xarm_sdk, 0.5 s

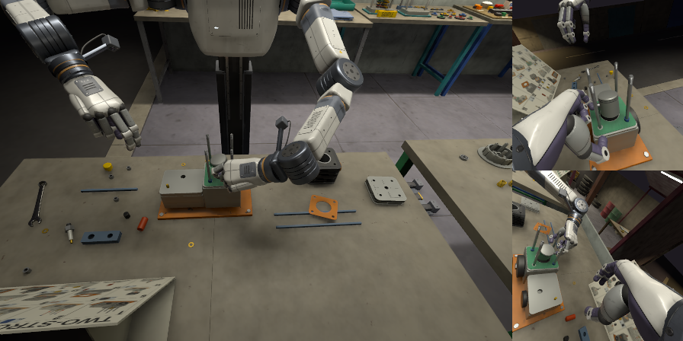R 543 -256 271, 12 12 -99, 70 69 17, 52, tips 15 13 125, 24 80 126, 6 80 125, -10 40 66, -21 40 60. L 542 -18 133, -49 -17 -85, -8 99 -15, 36, tips 15 -12 111, 15 -83 112, 7 -44 74, -10 -40 66, -21 -39 59. Base. Camera 992 -19 626, -69 10 -72, 9 99 5
right.set_servo_cartesian([543.4, -256.4, 271.5, 170.1, 0.1, 134.5])
right.set_gripper_position(456)
right.move_thumb(15.0, 13.3, 124.6)
right.move_index(23.7, 79.7, 125.5)
right.move_middle(6.2, 80.0, 125.5)
right.move_ring(-9.7, 40.1, 66.1)
right.move_little(-21.0, 39.5, 59.5)
left.set_servo_cartesian([542.0, -18.2, 133.4, -170.1, -29.9, 179.8])
left.set_gripper_position(319)
left.move_thumb(15.0, -12.1, 111.1)
left.move_index(14.6, -82.6, 111.8)
left.move_middle(6.7, -43.7, 74.0)
left.move_ring(-9.6, -40.0, 66.0)
left.move_little(-21.2, -39.3, 59.3)
base.move(0.0, 0.0, 0.0)

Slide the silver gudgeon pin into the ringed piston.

right.set_servo_cartesian([542.2, -256.3, 272.3, 170.1, 0.2, 134.5])
right.move_thumb(15.1, 13.3, 124.6)
right.move_index(23.6, 79.8, 125.5)
right.move_middle(6.3, 80.5, 125.5)
right.move_ring(-9.8, 40.1, 65.9)
right.move_little(-21.6, 39.6, 58.8)
left.set_servo_cartesian([531.4, -19.3, 134.3, -170.0, -30.0, 179.2])
left.set_gripper_position(312)
left.move_thumb(14.9, -11.4, 111.4)
left.move_index(15.4, -79.1, 112.6)
left.move_middle(6.7, -43.7, 74.1)
left.move_ring(-9.7, -39.9, 65.9)
left.move_little(-21.0, -39.5, 59.3)
base.move(0.0, 0.1, 0.0)
